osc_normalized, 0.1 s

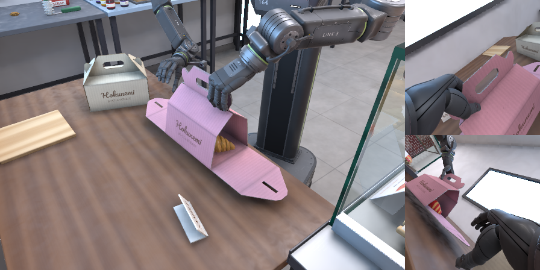R 508 -199 65, 74 21 -65, 62 17 76, 66, tips 13 0 104, 18 78 105, 3 79 105, -11 79 103, -23 79 90. L 674 85 175, -9 -23 -97, -84 54 -5, 0, tips 14 -32 104, 18 -45 106, 4 -42 105, -11 -37 101, -23 -40 92. Base. Camera 1209 402 539, -66 -45 -60, -56 83 -1

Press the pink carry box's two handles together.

[0.000, 0.000, 0.000, 0.000, 0.000, 0.000, -0.64, 0.000, 0.000, 0.000, 0.000, 0.000, 0.000, 0.000, 0.000, 0.000, 0.000, 0.000, 0.000, 0.000, 0.000, 0.000, 0.008, 0.014, -0.009, -0.027, 0.006, 0.000, 1.00, 0.000, 0.000, 0.000, 0.000, 0.000, 0.000, 0.000, 0.000, 0.000, 0.000, 0.000, 0.000, 0.000, 0.000, 0.000, 0.000, 0.000, 0.000]
